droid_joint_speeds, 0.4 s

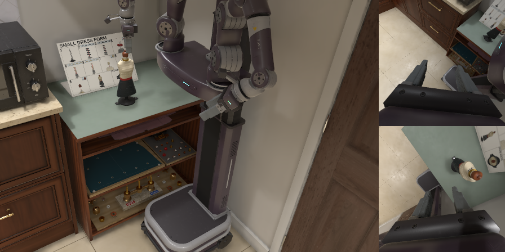R joints 56 -9 28 134 0 27 147, 179 -363 1172, 0 1 -100, -38 -93 0, 50. L joints 70 -4 39 111 -141 -69 -151, 252 331 1234, 42 -58 -70, -82 -58 -1, 69. Torso joints 902. Base. Camera 941 1085 1884, -52 -63 -58, -80 59 7

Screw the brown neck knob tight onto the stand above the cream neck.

[-0.01, 0.01, 0.00, -0.01, 0.00, 0.00, 0.00, 0.47, 0.00, 0.00, 0.00, 0.00, 0.00, 0.00, 0.00, 0.26, 0.000, 0.000, 0.000, 0.000]
